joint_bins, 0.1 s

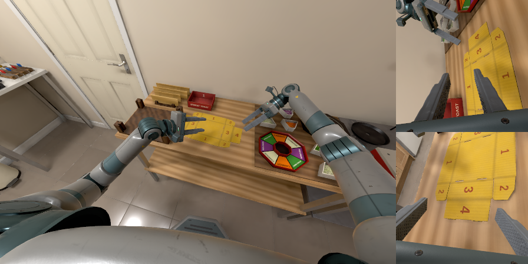R joints 60 30 -51 58 -76 97 -49, 670 -175 74, -30 68 -67, 86 -11 -50, 128. L joints 20 32 -29 131 -137 59 -65, 573 61 140, 59 -69 -43, -54 6 -84, 45. Torso joints 756. Base. Camera 132 13 625, 62 10 -78, 15 -99 0

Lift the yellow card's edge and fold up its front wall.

119 137 130 153 118 110 130 255 128 128 128 128 128 128 128 90 128 128 128 128
